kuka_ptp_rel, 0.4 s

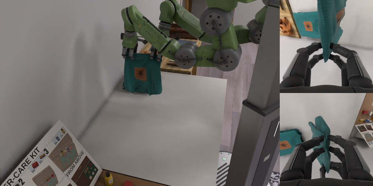R joints -50 18 49 60 145 141 57, 372 283 308, -8 41 -91, -60 70 37, 4, tips 18 -10 144, 18 10 144, -18 11 144, -18 -7 143. L joints 31 -22 91 58 76 -148 -15, 481 370 309, 32 -10 -94, -57 77 -27, 3, tips 18 10 143, 18 -9 144, -18 -10 144, -18 10 143. Torso joints 768. Base. Camera -579 984 916, 70 -43 -57, -56 -83 -5

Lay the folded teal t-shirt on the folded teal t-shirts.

R: PTP_REL {A1 1.81, A2 6.56, A3 -4.30, A4 -4.96, A5 2.23, A6 -2.50, A7 -0.47}
R: GRIP(0.0)
L: PTP_REL {A1 -1.08, A2 8.91, A3 -4.02, A4 -6.28, A5 -1.70, A6 1.76, A7 -0.62}
L: GRIP(0.0)
